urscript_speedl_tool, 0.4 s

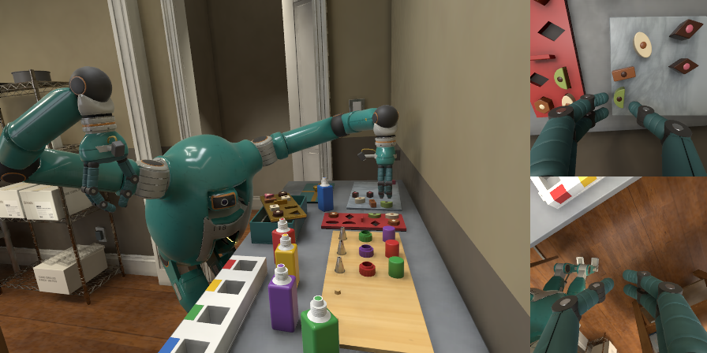R -328 181 631, 0 100 0, -65 0 -76, 12, tips 0 -15 145, 12 14 146, -12 14 147. L 358 317 973, 0 100 -1, 39 1 92, 27, tips 0 23 146, 12 -22 147, -12 -21 146. Base. Camera 378, -2 23 97, 100 9 0

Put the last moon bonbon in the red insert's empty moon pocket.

speedl(in_tool([0.000, 0.000, 0.000, 0.00, 0.00, 0.00]), a=5) # right
rq_move(232) # right
set_thumb([0.000, 0.000, 0.000]) # right
set_index([0.000, 0.000, 0.000]) # right
set_middle([0.000, 0.000, 0.000]) # right
speedl(in_tool([-0.002, 0.001, 0.042, 0.00, 0.00, 0.00]), a=5) # left
rq_move(205) # left
set_thumb([0.000, -0.003, 0.000]) # left
set_index([0.000, 0.005, -0.002]) # left
set_middle([0.000, 0.003, 0.000]) # left
set_base([0.000, 0.000, 0.000])
